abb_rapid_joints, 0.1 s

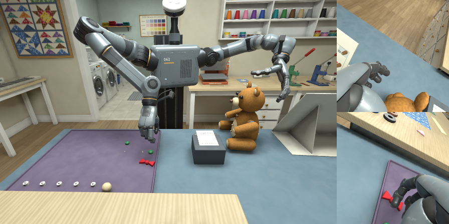R joints 117 79 -141 139 46 -55 128, 483 -215 82, -7 15 -99, 85 -51 -13, 20, tips 17 21 107, 26 71 109, 6 44 75, -13 40 66. L joints -18 104 27 120 121 -53 75, 508 267 275, -6 -82 -56, -81 -30 51, 96, tips 17 30 112, 31 -123 112, 6 -124 114, -20 -123 110. Torso joints 626. Base. Camera 1067 -293 469, -88 22 -42, 24 97 -2
T_ROB_R: MoveAbsJ [116.6,78.8,-141.2,138.8,45.9,-54.7,128.2], vmax, fine, tool0;
T_ROB_R: g_MoveTo 19.8;
T_ROB_R: Set_thumb [17.4,21.1,107.4];
T_ROB_R: Set_index [26.2,71.3,108.7];
T_ROB_R: Set_middle [5.6,43.5,75.1];
T_ROB_R: Set_ring [-13.1,40.3,66.3];
T_ROB_L: MoveAbsJ [-17.7,103.6,27.5,120.5,120.5,-52.8,75.1], vmax, fine, tool0;
T_ROB_L: g_MoveTo 96.0;
T_ROB_L: Set_thumb [16.8,30.4,112.1];
T_ROB_L: Set_index [31.0,-122.8,112.2];
T_ROB_L: Set_middle [5.6,-124.0,113.7];
T_ROB_L: Set_ring [-19.7,-123.4,110.2];
Set_torso [626.3];
Set_base [0.0,0.0,0.0];

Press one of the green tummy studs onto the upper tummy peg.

T_ROB_R: MoveAbsJ [107.0,79.2,-139.1,137.5,30.9,-59.1,128.0], vmax, fine, tool0;
T_ROB_R: g_MoveTo 19.7;
T_ROB_R: Set_thumb [17.5,21.3,107.4];
T_ROB_R: Set_index [26.3,71.3,108.6];
T_ROB_R: Set_middle [5.6,43.5,75.2];
T_ROB_R: Set_ring [-13.2,40.3,66.4];
T_ROB_L: MoveAbsJ [-18.1,112.3,31.6,122.0,115.0,-60.6,91.7], vmax, fine, tool0;
T_ROB_L: Set_thumb [16.7,30.5,111.8];
T_ROB_L: Set_index [30.8,-122.6,112.4];
T_ROB_L: Set_middle [5.6,-123.4,113.8];
T_ROB_L: Set_ring [-19.5,-123.3,110.5];
Set_torso [625.0];
